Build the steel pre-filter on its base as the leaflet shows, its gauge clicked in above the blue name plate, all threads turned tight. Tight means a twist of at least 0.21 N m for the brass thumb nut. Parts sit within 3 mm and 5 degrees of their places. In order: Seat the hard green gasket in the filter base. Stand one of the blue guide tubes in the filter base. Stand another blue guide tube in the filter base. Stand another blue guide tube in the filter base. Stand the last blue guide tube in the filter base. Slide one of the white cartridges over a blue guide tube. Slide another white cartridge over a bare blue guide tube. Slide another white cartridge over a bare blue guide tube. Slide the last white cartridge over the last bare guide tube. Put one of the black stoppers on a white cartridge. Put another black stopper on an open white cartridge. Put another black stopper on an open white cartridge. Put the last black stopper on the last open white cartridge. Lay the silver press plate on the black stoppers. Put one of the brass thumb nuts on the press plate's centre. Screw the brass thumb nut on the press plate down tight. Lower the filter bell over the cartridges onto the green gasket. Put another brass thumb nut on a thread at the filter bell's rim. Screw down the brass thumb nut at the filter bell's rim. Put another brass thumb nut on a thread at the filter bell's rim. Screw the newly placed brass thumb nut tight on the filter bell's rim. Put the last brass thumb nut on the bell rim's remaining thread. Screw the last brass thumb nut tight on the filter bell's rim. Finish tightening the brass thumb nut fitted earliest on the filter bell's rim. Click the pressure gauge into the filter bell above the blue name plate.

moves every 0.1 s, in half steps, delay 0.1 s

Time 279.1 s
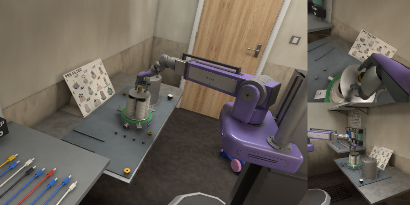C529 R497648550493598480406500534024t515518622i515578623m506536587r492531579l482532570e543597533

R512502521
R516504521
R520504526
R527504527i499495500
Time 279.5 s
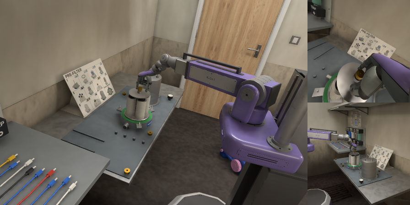C529 R499648553493598480406500534026t515518622i516581623m506536587r492531579l482532570e545597536

R540502515i499491500
R547502497i500489500
R531502482i501488500
R507504477
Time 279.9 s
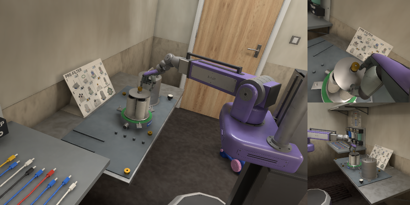C529 R506648557493598480406500534026t515518622i514580623m506536587r492531579l482532570e551597539

R487504475i500501500
R478504475i500504500
R472502471
R464502472i500507500
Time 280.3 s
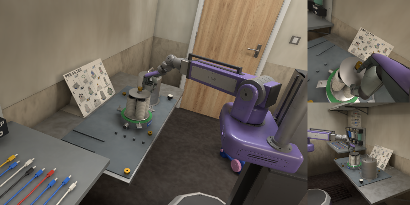C529 R507648553493598480406500534020t515518622i515571622m506536587r492531579l482532570e551597535

R451504484i500511501
R448504501i500513501
R465504515i499514500
R491502519i499506500
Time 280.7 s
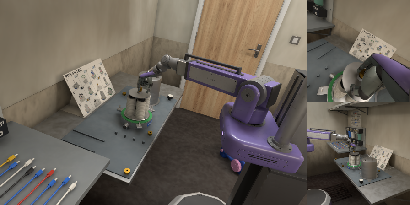C529 R499648549493598480406500534023t515518622i516576623m506536587r492531579l482532570e545597533

R510502517i500498500
R517502519i500496500
R521504523i500496500
R527504525i499494500
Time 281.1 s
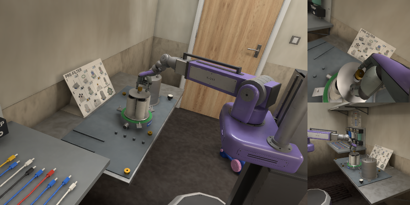C529 R499648553493598480406500534026t515518622i516582623m506536587r492531579l482532570e545597536

R538502516i499491500
R546502499i500488500
R532502484i501487500
R508504474
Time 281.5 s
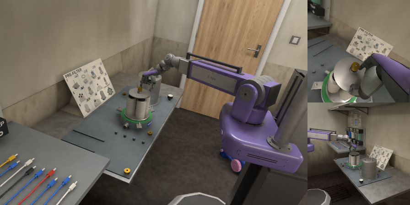C529 R506648557493598480406500534026t515518622i514581623m506536587r492531579l482532570e551597539

R486504473i500501500
R477504473i500504500
R473502473
R464502472i500507501
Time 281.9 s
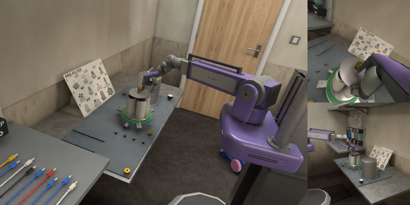C529 R507648553493598480406500534020t515518622i515571622m506536587r492531579l482532570e551597535

R452504486i500511501
R447504499i500513501
R461504506i499514500
R482502504i499506499
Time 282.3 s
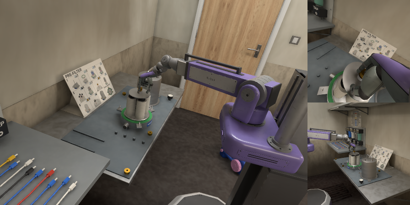C529 R499648549493598480406500534023t515518622i516575623m506536587r492531579l482532570e545597533

Ri500498500
Ri500496500
hold
R494504505t500503501i500497500
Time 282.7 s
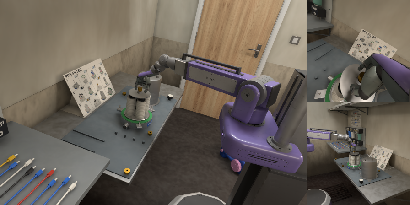C529 R497648550493598480406500534025t515518622i515579623m506536587r492531579l482532570e543597533

R491504519i500497500
R491504528t500502500
R490504526t500499500i500498500
R492504517t500505499i500493500m500500499r500500498l500500499
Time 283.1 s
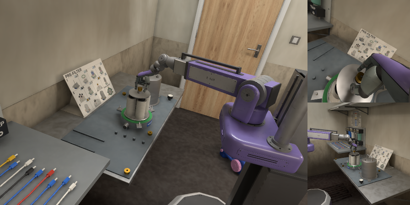C529 R496648553493598480406500534021t515520622i515576623m506536587r492531579l482532570e542597537

Rt500501500i500498500m500501500r500500499l500500501
R498502501t500501500l500500501
Rt499500500i500496499
Rt500504500i500491499
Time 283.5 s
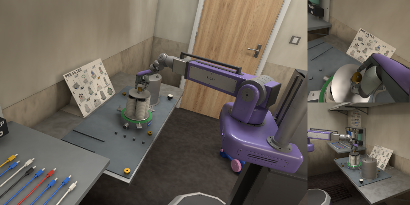C529 R495648556493598480406500534018t515522622i515572623m506537587r492531578l482532570e541598539

Ri500493499m500499500
Rt500505500i500498500
Rt500501500i500504500
Rt501514496i502488498m500499498r500500498l501500499
Rt503528489i504472491m500498496r500499496l502499496
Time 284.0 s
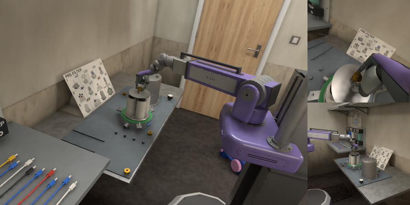C529 R496648556493598480406500534012t515525622i515568623m506536587r492531578l482532571e541597539

Rt505537482i507462484m500498496
Rt504536482m500498496r500499496l502499496
Rt504537482i507463484m500498496r500499496l502499496
Rm500498496r500499496l501499496
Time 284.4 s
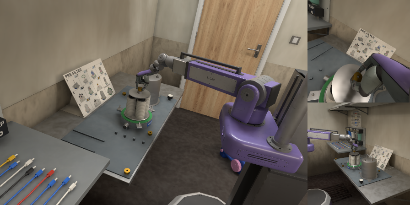C529 R495648555493598480406500534006t516528621i515564622m507534582r492530574l483531566e541598539

Rm500499496r500499496l501499496
Rm500499496r500499496l501500497
Rm500499496r500499496l501500497
R498502501500508500500m500499496r500499496
R498502501500522500500
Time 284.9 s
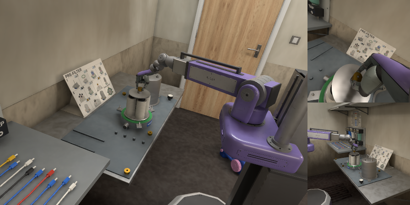C529 R495648555493598480406500534005t516528621i516564622m507532577r492529569l484530560e541598539

R498502501502534499500m500500497r500500496l500501499
R498502501502540499500
R498502501502542499500m500500497l500501499
R498502501500542500500t507536482r499500497
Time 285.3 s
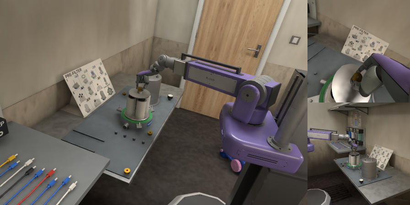C529 R495648555489598482414500551005t514528621i517564623m507532573r492528566l483530558e542597533

R498502501500542500500
R500502500502540499500m500501498
R500502500502542499500
R500502500502542499500
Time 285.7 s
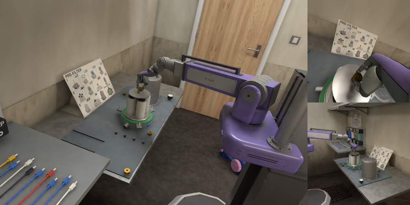C529 R495648555485598485431500573005t513528621i517564623m507532571r492528565l483531557e541597526

R500504500502542499500t510536482l501500500
R500504500502542499500
R499504498500542500500t511533484i505467486
R497504497500540500500t512535483i505466486
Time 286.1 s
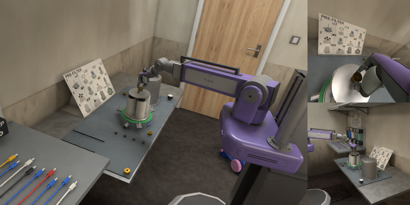C529 R496648556481598490454500589005t511528621i517564623m507533570r492528564l483531557e538597520

R497504499502540499500t513536481i505464484
R497502499502542499500t514536481
R497502499502542499500i506465484
R497502497500542500500
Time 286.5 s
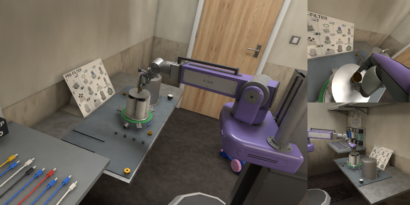C529 R496648556479598496480500598004t510529621i517564623m507533570r492528564l483531556e534598515

R497502497499536498500
R497502497501526497500t517537481
R499502498502518499500
R499504498500516500500t520537481i506466485
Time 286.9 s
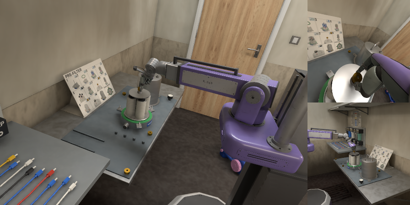C529 R496648556479598500503500600004t507529620i517563622m507533570r492528564l483531556e528598512

R499504498500514500500
R497502497499514498500
R497504497502516499500t520537480
R497504497502516499500
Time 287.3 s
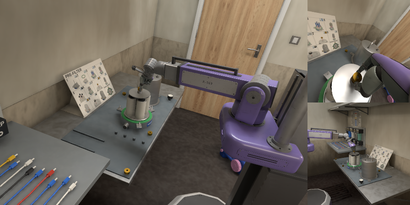C529 R496648556479598502511500599004t508529621i516564622m507533570r492528564l483531556e526598511

R497504497500516500500
R497502497500516500500t519537480i507467486
R497502497500516500500
R497504497500516500500
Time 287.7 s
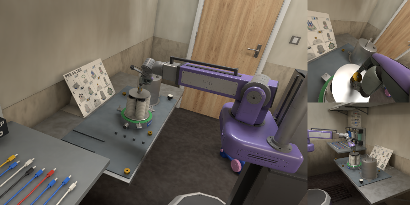C529 R496648556479598505521500598005t511528621i516564622m507533570r492528564l483531556e523598511

R497502497499514498500
R497502497499516498500
R497502499500498500500
hold
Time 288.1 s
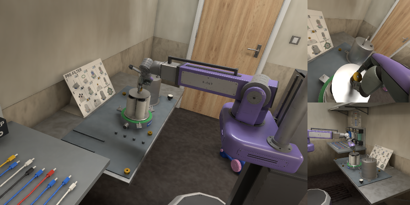C529 R496648556480598506529500596005t513528621i515564622m507533570r492528564l483531556e521598510

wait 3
Rt510524490i503479493
R497502499500502500500t502504499i500496499r500500499l500500501
Rt500499500i500501500r500499500l501500500
Rr499500500l501500500
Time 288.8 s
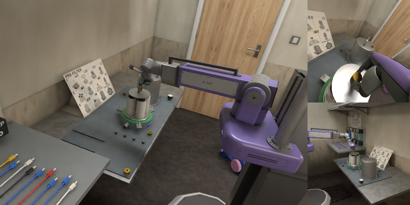C529 R496648556479598505525500597006t514527621i515565622m507533570r492528564l483531556e522598510

Rt501500500i500501500r500501500l501500500
R497504497t502500500r500501500
Rt502497499i500504500
Rt502492499i500510500m500502505r500500503l499501504
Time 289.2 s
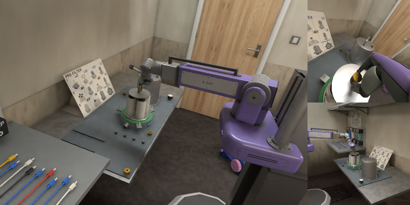C529 R496648556479598506526500597010t514525622i515567623m507533570r492529565l483531556e522598510

Rt501494500i500510500m500501510r500501506l500500505
Rt500498501i499506501m500500510l500501510
Ri500501500m500502509l500500508
Ri500498500r500501503l500501507
